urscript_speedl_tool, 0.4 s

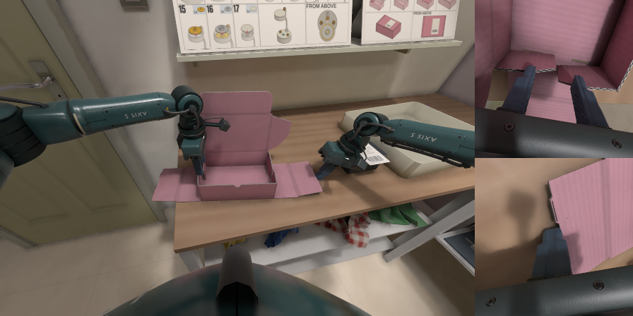R 275 443 390, -34 94 -1, -94 -34 -3, 0. L -115 391 388, 1 100 0, 1 0 -100, 43. Base. Head 0 43. Camera 471, 0 68 73, 100 0 0

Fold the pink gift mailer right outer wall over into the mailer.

speedl(in_tool([0.000, 0.131, -0.012, -0.74, 0.00, 0.00]), a=5) # right
rq_move(166) # right
speedl(in_tool([-0.009, 0.000, 0.002, 0.00, 0.00, 0.00]), a=5) # left
rq_move(152) # left
set_base([0.000, 0.000, 0.000])
set_head([0.00, 0.00])
